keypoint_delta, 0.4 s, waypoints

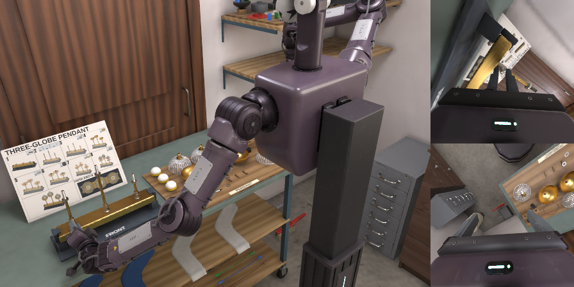R 318 568 1464, 7 100 -3, -99 6 -13, 110. L -526 838 936, -60 -1 80, -42 -85 -32, 15. Base. Camera 933, -2 49 87, 100 4 0

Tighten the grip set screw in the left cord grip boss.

R500500500 L500500500506513505493488495 B500500500
